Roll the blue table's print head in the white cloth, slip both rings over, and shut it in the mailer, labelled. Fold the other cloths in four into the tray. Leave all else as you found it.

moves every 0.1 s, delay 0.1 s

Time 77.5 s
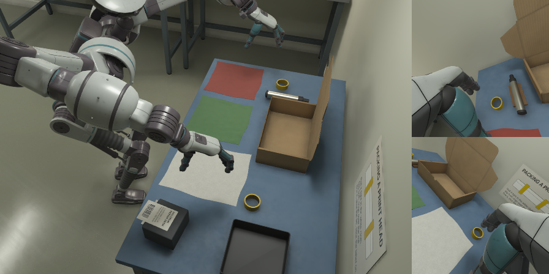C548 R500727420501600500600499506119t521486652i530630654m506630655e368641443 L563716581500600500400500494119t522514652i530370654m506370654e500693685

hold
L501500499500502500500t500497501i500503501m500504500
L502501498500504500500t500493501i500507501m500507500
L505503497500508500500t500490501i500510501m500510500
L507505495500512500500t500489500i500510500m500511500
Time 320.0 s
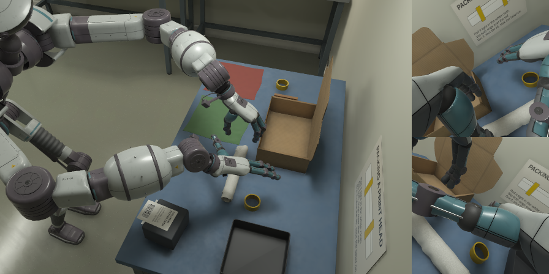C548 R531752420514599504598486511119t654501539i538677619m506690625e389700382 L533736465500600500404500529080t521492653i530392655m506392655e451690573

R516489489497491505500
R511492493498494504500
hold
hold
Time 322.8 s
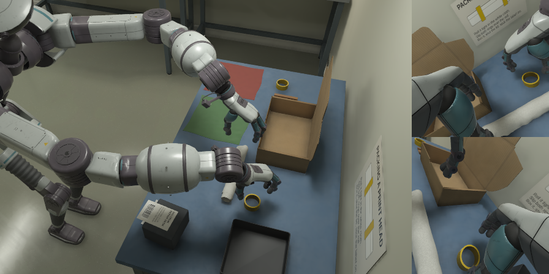C548 R541756415500600500593500536081t522508653i530609655m506610654e406701404 L533736465500600500404500529080t521492653i530392655m506392655e451690573

hold
Rt500498500i500501500m500499500
hold
R501501500
R500503501
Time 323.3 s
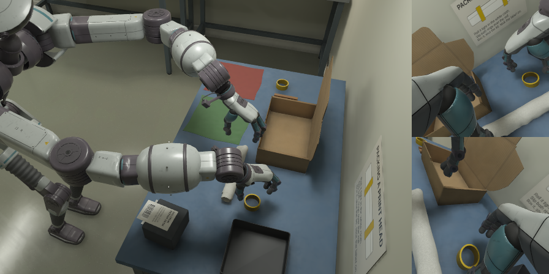C548 R541756415500600500593500537082t521507653i530609655m506609654e406701405 L533736465500600500404500529080t521492653i530392655m506392655e451690573

R500505501
R499510501
R499513501
R498517502
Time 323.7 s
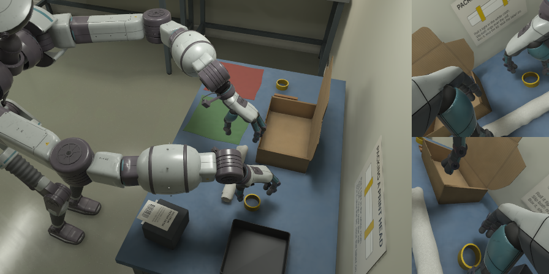C548 R541760415500600500593500537082t521507653i530609655m506609654e406703404 L533736465500600500404500529080t521492653i530392655m506392655e451690573

R499517502
R499518502
R499518501e499506500
R499517500
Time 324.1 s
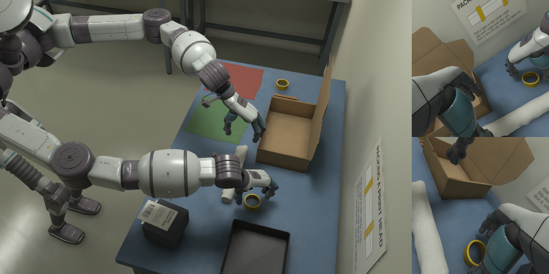C548 R540767416500600500593500537082t521507653i530609655m506609654e405707404 L533736465500600500404500529080t521492653i530392655m506392655e451690573

R500515499
R500512500
R500508501
hold
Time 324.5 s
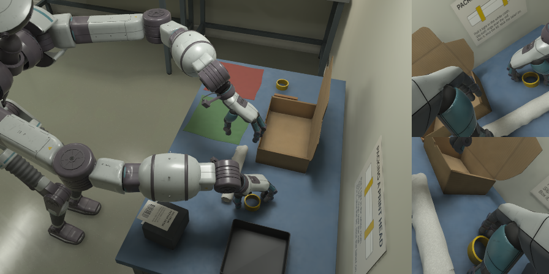C548 R540772416500600500593500537082t521507653i530609655m506609654e405709405 L533736465500600500404500529080t521492653i530392655m506392655e451690573

R500501500
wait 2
Rt500502500i500498500m500498500
Rt500506500i500495500m500495500
Rt500509500i500492500m500492500
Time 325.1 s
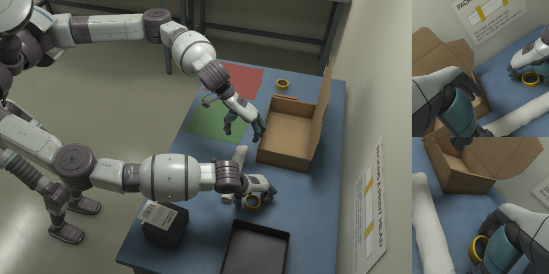C548 R540772416500600500593500537078t522509653i530607655m506607654e405709405 L533736465500600500404500529080t521492653i530392655m506392655e451690573

Rt500511500i500490500m500490500
Rt500511500i500489500m500489500
R500501500t500510500i500488500m500489500
Rt500509500i500488500m500489500
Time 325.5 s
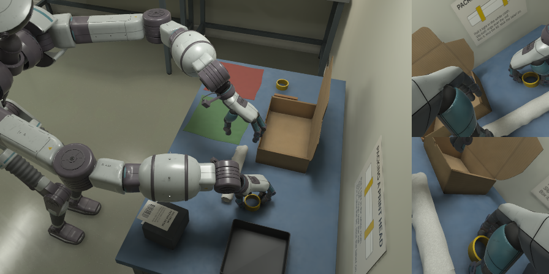C548 R540772416500600500593500537053t522521653i529595655m506595654e405709405 L533736465500600500404500529080t521492653i530392655m506392655e451690573

Rt500498500i501500500m499500500
Rt500504499i500501499m500500499
Rt500509499i500499499m500499499
Rt500511498i500496499
Rt500511499i500493500m500494499
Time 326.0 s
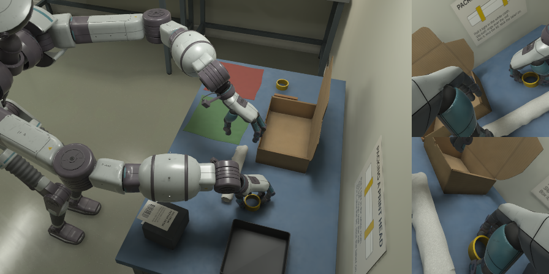C548 R540772416500600500593500537050t522523653i530593654m506594654e405709405 L533736465500600500404500529080t521492653i530392655m506392655e451690573

hold
Rt500510499m501493499
Ri500493499
hold
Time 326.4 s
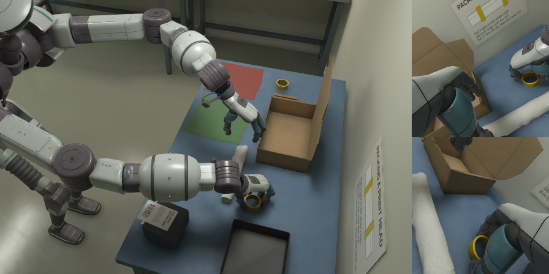C548 R540772416500600500593500536049t522523653i530592655m506594655e405709405 L533736465500600500404500529080t521492653i530392655m506392655e451690573

R500500500
R500497500
R500492500
R500486500
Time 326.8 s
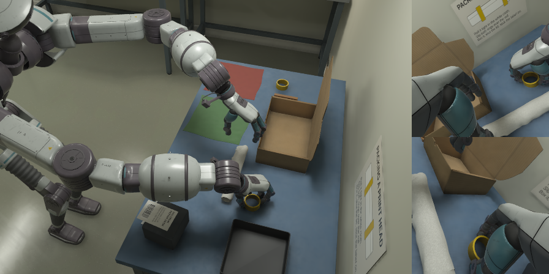C548 R540771416500600500593500537049t522522653i530591655m506593655e405709405 L533736465500600500404500529080t521492653i530392655m506392655e451690573

R500483500
R500482500
R500485500
R500489500
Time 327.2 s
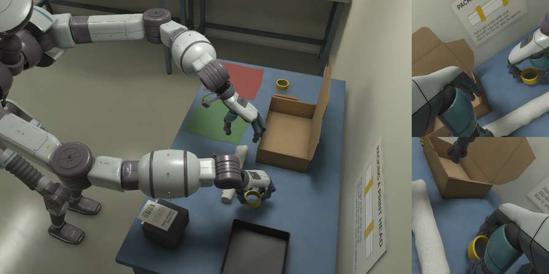C548 R540764416500600500593500537049t522522653i530591655m506593655e405705404 L533736465500600500404500529080t521492653i530392655m506392655e451690573

R500494499
R500497499
hold
hold
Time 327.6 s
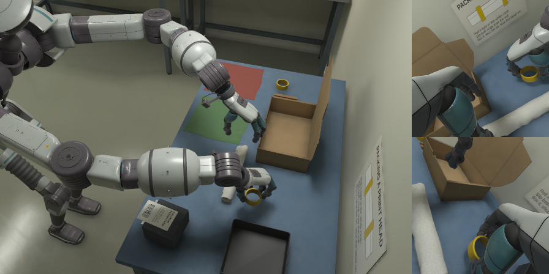C548 R540763416500600500593500537049t522522653i530591655m506593655e405705404 L533736465500600500404500529080t521492653i530392655m506392655e451690573

R498493500
R496484500
R492471500501501500500e490485483
R488465500502502499500e487482476
R483466502504505498500
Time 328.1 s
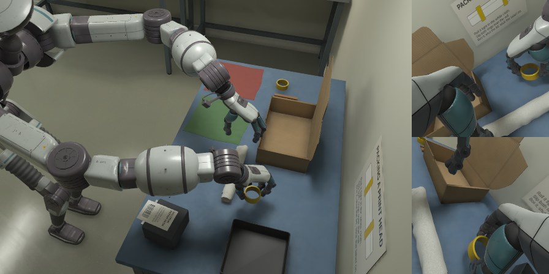C548 R538755416500600500593500536049t522522653i530591655m506593655e402700397 L533736465500600500404500529080t521492653i530392655m506392655e451690573

R479474504506508498500
R476484505508511497500
R475490507510513496500
R474494508511514496500
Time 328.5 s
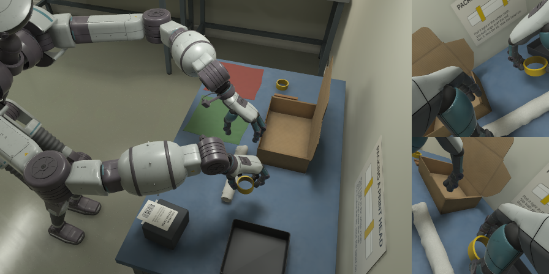C548 R530745418504600508597494524049t522522653i530591655m506593655e390698382 L533736465500600500404500529080t521492653i530392655m506392655e451690573

R474494508512515496500e467499467
R474493508511515496500
R474493508511515496500
R474494509511514496500
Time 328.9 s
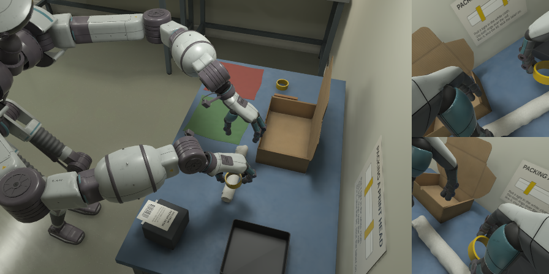C548 R520742421513597520599486502049t522522653i530591655m506593655e377698370 L533736465500600500404500529080t521492653i530392655m506392655e451690573

R474495508511514496500
R474494509511514496500e473505481
R474493509511515496500e474506483
R474494509511515496500e476507485
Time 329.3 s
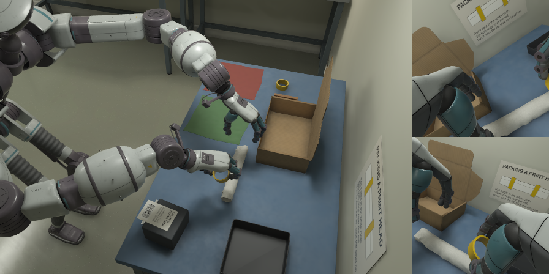C548 R510740425524592530596481479049t522522653i530591655m506593655e367700362 L533736465500600500404500529080t521492653i530392655m506392655e451690573

R474494509511515497500e479510488
R474494509511514497500e480510489
R474493509511514496500e480511490
R474495510511514496500
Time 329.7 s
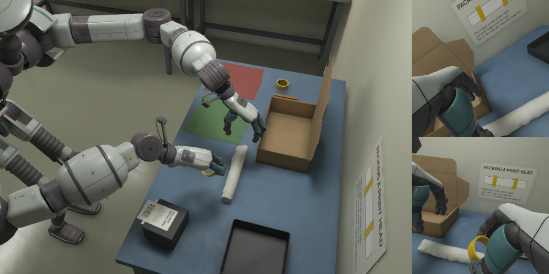C548 R500737429536586537588481457049t522522653i530591655m506593655e358705358 L533736465500600500404500529080t521492653i530392655m506392655e451690573

R474494510510515496500
R474495510510515496500
R474494510510515496500e489511496
R475497510511513496500e490511497
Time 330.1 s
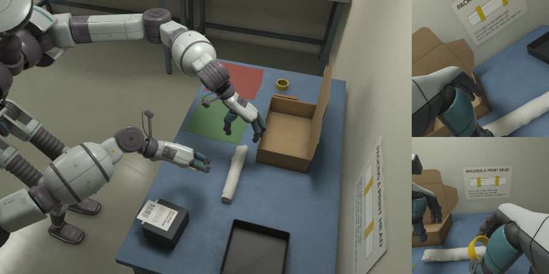C548 R490734432550577539576483437049t522522653i530591655m506593655e353710356 L533736465500600500404500529080t521492653i530392655m506392655e451690573

R475500509511512495500e489513497
R476509508512509493500e484520497
R477514508513506490500e478525496
R478522508513503489500
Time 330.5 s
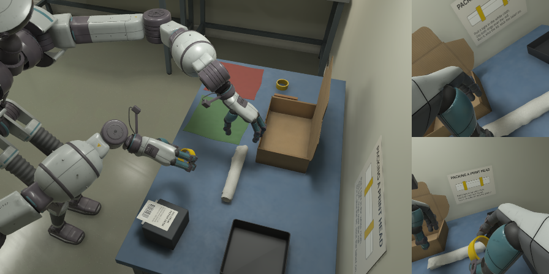C548 R481734436562566542564488424049t522522653i530591655m506593655e346717354 L533736465500600500404500529080t521492653i530392655m506392655e451690573

R479525507513502488500
R480526507513501487500
R479527508514501487500
R479527508514501487500e470534503
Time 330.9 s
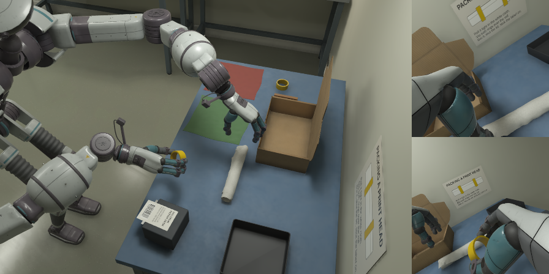C548 R473742439573546550560492420049t522522653i530591655m506593655e335731354 L533736465500600500404500529080t521492653i530392655m506392655e451690573

R479527508514501487500e471535506
R480527508513501486500e473537509
R480527508513501487500
R484522507511501489500
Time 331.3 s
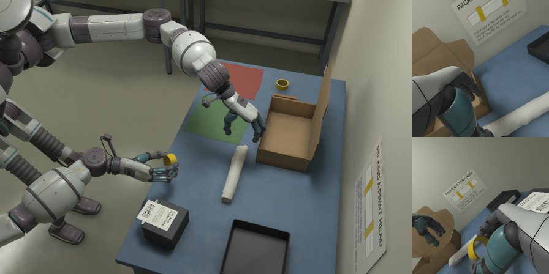C548 R465752442581523555557496418049t522522653i530591655m506593655e324745357 L533736465500600500404500529080t521492653i530392655m506392655e451690573

R489517506508501492500
R492513506507500493500e481535518
R492512505506500494500e474545525
R492512504506501495500e471548529
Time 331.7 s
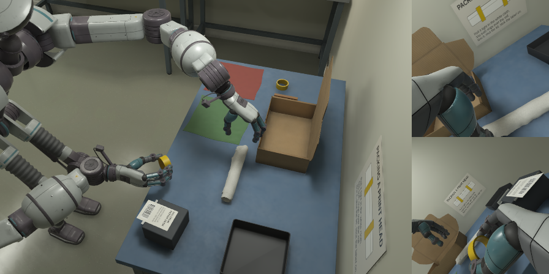C548 R460757445583507556556499417049t522522653i530591655m506593655e315759363 L533736465500600500404500529080t521492653i530392655m506392655e451690573

R493510502505501495500e475540527
R496506501e484525518
hold
hold
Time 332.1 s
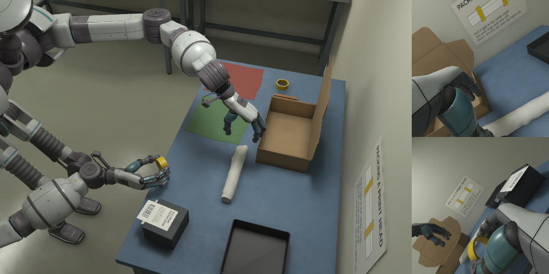C548 R458760445583500555555500417049t522522653i530591655m506593655e309769371 L533736465500600500404500529080t521492653i530392655m506392655e451690573

hold
hold
L499502497t500498500i500501500m500502500
L498504493t500496500i500504500m500504500
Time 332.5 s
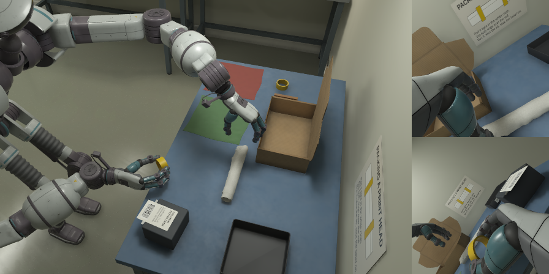C548 R458760445583500555555500417049t522522653i530591655m506593655e309769371 L533736465500600500404500529080t521492653i530392655m506392655e451690573

L496508486
R500500499 L494510482t500497500i500501500m500501500
L493513478t500491500i500504500m500503500
L493514477t500499500i500501500m500501500
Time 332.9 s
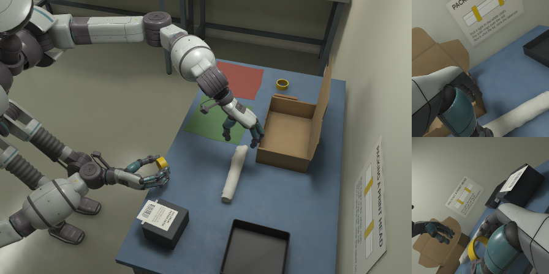C548 R458760445583500555555500417049t522522653i530591655m506593655e309769371 L531740459500600500404500529071t521487653i529395655m506395655e451692568

L493515477t500502500e500504482
L494516479t500504500
L494518482
L494522485
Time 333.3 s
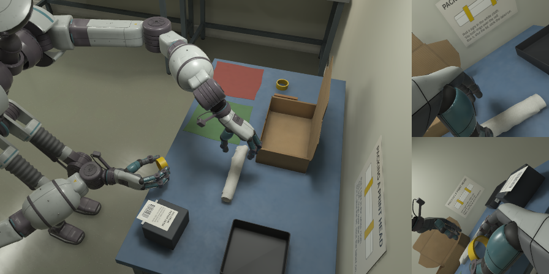C548 R458760445583500555555500417049t522522653i530591655m506593655e309769371 L529746450500600500404500529071t521488653i529396655m506396655e451695561

L496523489
L497522491
L498517494
L498512496
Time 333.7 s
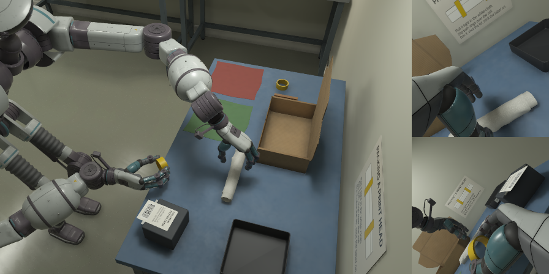C548 R458760445583500555555500417049t522522653i530591655m506593655e309769371 L527755446500600500404500529071t521488653i529396655m506396655e451699558

L499506498
hold
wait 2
L500501500e500497501
L500504500
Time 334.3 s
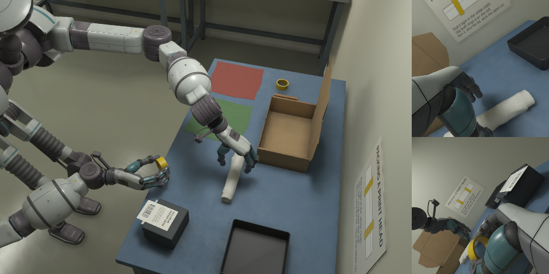C548 R458760445583500555555500417049t522522653i530591655m506593655e309769371 L527756446500600500404500529071t521488653i529396655m506396655e451700558

L500507500
L499510500500500499500
Rt501512498i499495499 L500512501
L500513501
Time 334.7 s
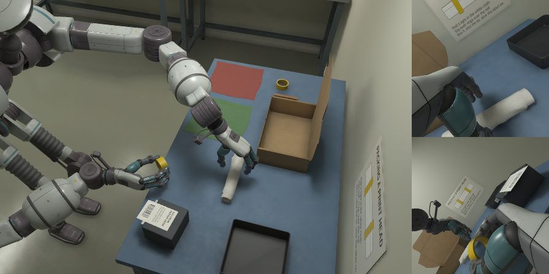C548 R458760445583500555555500417049t522522653i530591655m506593655e309769371 L527759446501600500404501529071t521488653i529396655m506396655e451701558

L500513501
L499514500
L499514501500500499500
L500513501
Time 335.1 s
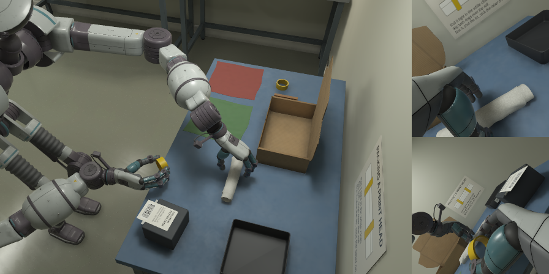C548 R458760445583500555555500417049t523523653i530592655m506593655e309769371 L527765446501600500404501529071t521488653i529396655m506396655e451705558

L500512500e500502500
L500511500
L500508500
Rt499511498m501493498 L500505500
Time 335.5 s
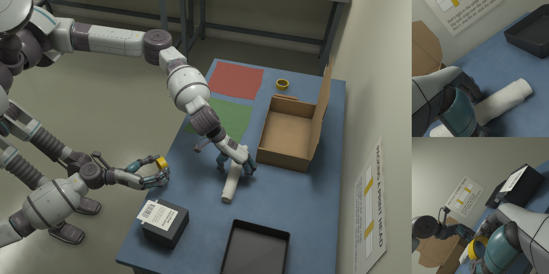C548 R458760445583500555555500417049t523523653i530592655m506593655e309769371 L527769446502600500404502529071t521488653i529396655m506396655e451706558

L500503500
hold
hold
Lt500498500i500501500m500502500
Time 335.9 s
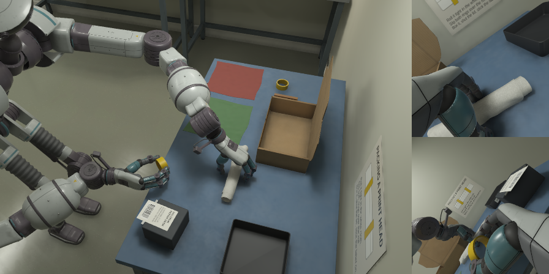C548 R458760445583500555555500417049t522522653i530591654m507593654e309769371 L527770446502600500404502529071t521488653i529396655m506396655e451706558

Lt500494500i500505500m500505500
Lt500491500i500508500m500509500
Lt500489500i500510500m500510500
Lt500489500i500511500m500511500
Lt500490500i500511500m500511500
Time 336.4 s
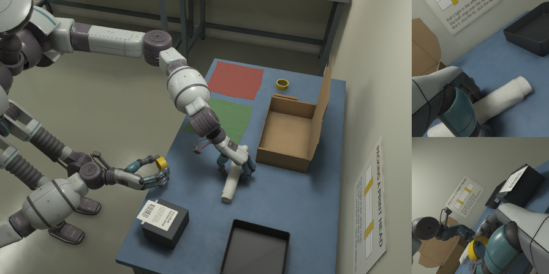C548 R458760445583500555555500417049t522522653i530591654m507593654e309769371 L527770446502600500404502529053t521479653i529405655m506406655e451706558

Lt500491500i500511500m500511500
Lt500490500i500506500m500506500
Lt500491500i500506500m500506500
Lt500495499i500505499m500504499
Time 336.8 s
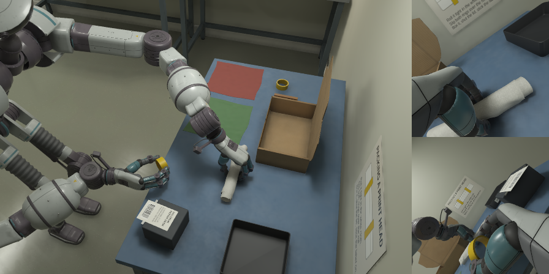C548 R458760445583500555555500417049t522522653i530591654m507593654e309769371 L527770446502600500404502529034t521471654i529416655m506416655e451706558

Lt501484496i500513497m500509497
Lt502474492i500520494m500512496
Lt502471492i500520494m500512496
hold
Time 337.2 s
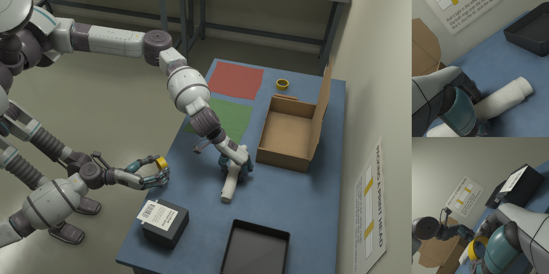C548 R458760445583500555555500417049t522522653i530591654m507593654e309769371 L527770446502600500404502529032t521471654i530419655m506418655e451706558

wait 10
Lt502472492
hold
hold
hold
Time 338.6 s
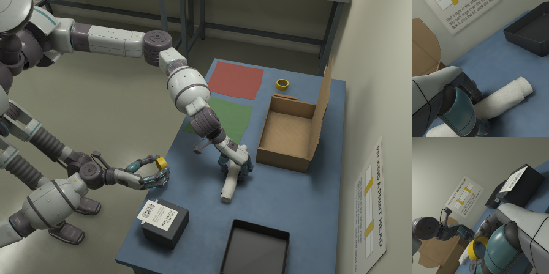C548 R458760445583500555555500417049t522522653i530591654m507593654e309769371 L527770446502600500404502529032t521471654i530419655m506418655e451706558

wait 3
Lt503471492
hold
hold
L500500500
L500499500
L500498500
L500496500
L500494500t502472492
L500493500
L500493500
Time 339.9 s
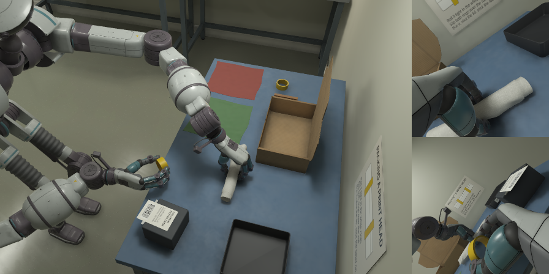C548 R458760445583500555555500417049t522522653i530591654m507593654e309769371 L527769446502600500404502529032t521471654i530419655m506418655e451706558

L500493500
L500493500
hold
hold
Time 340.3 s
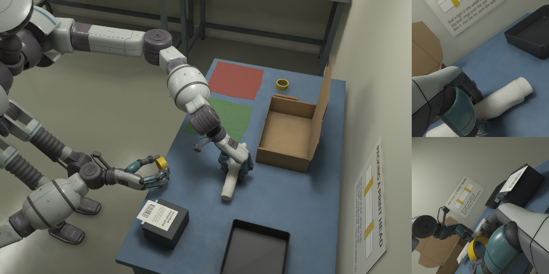C548 R458760445583500555555500417049t522522653i530591654m507593654e309769371 L527767446502600500404502529032t521471654i530419655m506418655e451705558

L500498500i500518494
hold
hold
hold
hold
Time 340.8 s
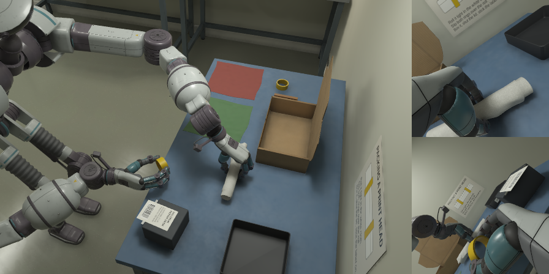C548 R458760445583500555555500417049t522522653i530591654m507593654e309769371 L527767446502600500404502529032t521471654i530419655m506418655e451705558

L499498500i499519494
hold
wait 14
Re499503503 L500496501499501500500
R500500501e497507506 L499494503
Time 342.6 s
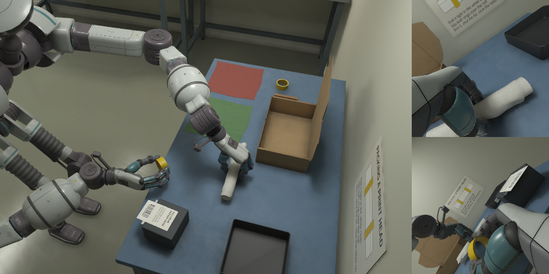C548 R458760445583500555555500417049t522522653i530591654m507593654e308770371 L527767446502600499404502529032t521471654i530419655m506418655e451705558

Re497510509 L498492506500503500500
R501500502e497510509 L496490508500504500500
R502500501e498510509 L495490511500505500500
Re498509509 L494491512500506500500
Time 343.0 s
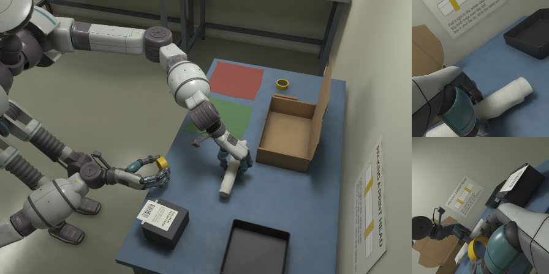C548 R459760445583500555555501417049t522522653i530591654m507593654e307773374 L526764449502600499406503534032t521471654i530419655m505418655e451704563

R501500501e497510510 L492494512500507500500
R501500502e497510510 L490495512500508501500
R501501502e498510510 L489497513500508501500
R501500501e498510510 L490498513500508501500
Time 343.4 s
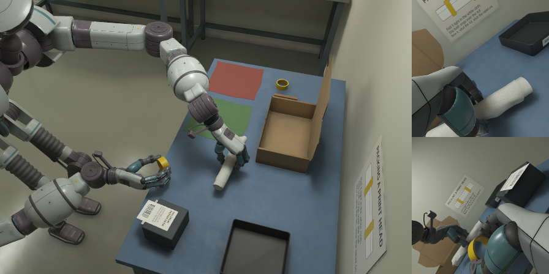C548 R459761446583500555555501417049t522522653i530591654m507593654e306777378 L522763454502600499410502543032t521471654i530419655m505418655e451703571

R501499501e498510510 L490497513500508500500
R501500501500501500500e498509510 L490496512500508500500
R501500502e498509510 L489497513500508500500
R502499501e498509511 L489497513500508501500
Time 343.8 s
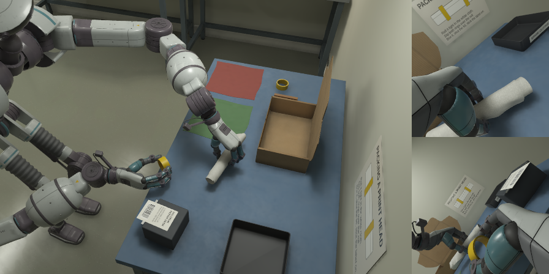C548 R460761446584500555555501416049t522522653i530591654m507593654e305781381 L518762459502600499415503553032t521471654i530419655m505418655e450703580

R502500501e498509510 L489498513500508501500
Re497509510 L490497512500508501500
R501500502e498510510 L489497512500508500500
R502499501e498509511 L488497511500508500500
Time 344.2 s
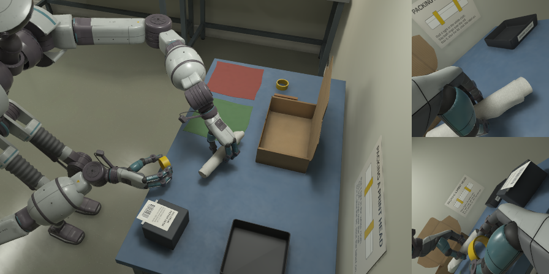C548 R460761447584500555555501416049t522522653i530591654m507593654e304784385 L514762464502600499422502562032t521471654i530419655m505418655e449703587

R502500502e498509511 L487497510500509500500
Re498509511 L486497508500510501500
R501501502e498509511 L486498508500510501500
R502500501e499509511 L486498508500509501500
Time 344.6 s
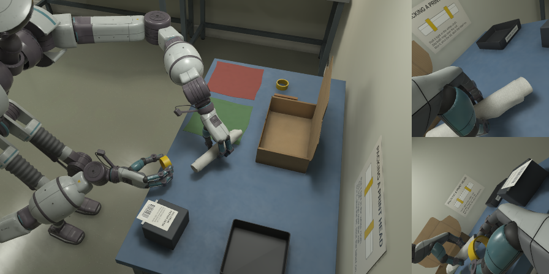C548 R461761447584500555555501416049t522522653i530591654m507593654e304788389 L509761467502600499430502572032t521471654i530419655m505418655e447703593

R503500501e499508512 L486497509499509500500
R502501501e499508511 L486498508499509500500
R502500502e499508512 L487497508500509500500
Re499509512 L488498507500508501500
